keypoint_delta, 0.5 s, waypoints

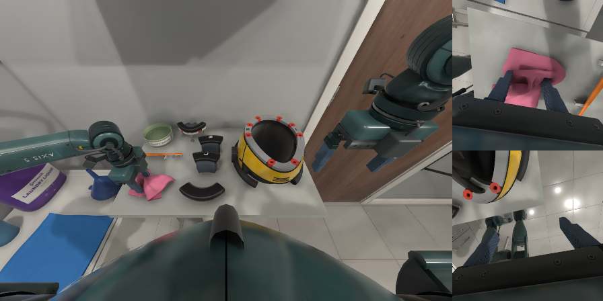R 252 253 193, 0 100 0, 100 0 0, 110. L -287 452 276, 1 100 1, 1 -1 100, 53. Base. Head 0 47. Camera 478, 0 73 68, 100 0 0

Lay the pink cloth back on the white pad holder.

R500500500 L501500500497501506499501493 B500500500 E500500
